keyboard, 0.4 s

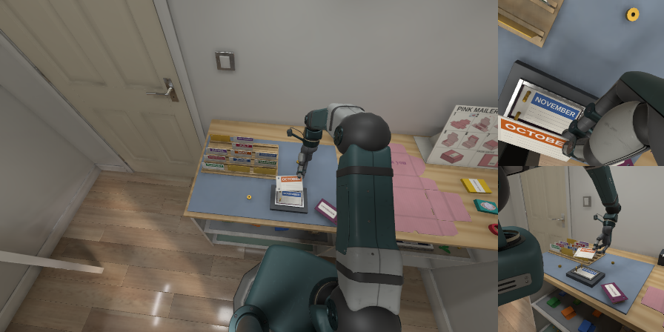R 216 726 417, -26 45 -86, 30 88 37, 0, tips 15 38 125, 23 47 124, 4 52 125. Base. Head 26 57. Camera 875, 0 84 54, 100 0 0

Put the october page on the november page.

> d10 f30 s32 k12 e1 j1 thumb 1 0 0
